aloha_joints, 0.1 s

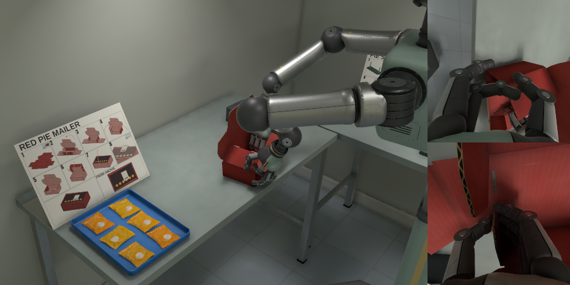R joints 84 12 -122 71 -55 0 62, 591 -102 19, 9 -1 -100, 0 100 -1, 0, tips 0 -12 143, 23 0 143, 0 3 145, -23 4 147. L joints 81 32 -116 117 -60 -50 -12, 488 134 72, 50 1 -87, 87 -2 50, 0, tips 0 36 145, 23 -17 147, 0 22 103, -23 -31 147. Torso joints 815. Base. Camera -124 1383 1051, 46 -72 -52, -84 -55 2
[1.415, 0.560, -2.027, 2.041, -1.041, -0.873, -0.215, 0.00, 0.000, 0.036, 0.145, 0.023, -0.017, 0.147, 0.000, 0.022, 0.103, -0.023, -0.031, 0.147, 1.472, 0.216, -2.131, 1.237, -0.952, 0.004, 1.074, 0.00, 0.000, -0.012, 0.143, 0.023, 0.000, 0.143, 0.000, 0.003, 0.145, -0.023, 0.004, 0.147, 0.815, 0.000, 0.000, 0.000]

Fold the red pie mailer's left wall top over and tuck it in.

[1.418, 0.556, -2.025, 2.036, -1.045, -0.863, -0.217, 0.00, 0.000, 0.032, 0.145, 0.023, -0.017, 0.147, 0.000, 0.022, 0.102, -0.023, -0.030, 0.147, 1.444, 0.210, -2.142, 1.208, -0.926, 0.002, 1.060, 0.00, 0.000, 0.005, 0.136, 0.023, -0.005, 0.143, 0.000, -0.003, 0.142, -0.023, -0.005, 0.142, 0.813, 0.000, 0.000, 0.000]
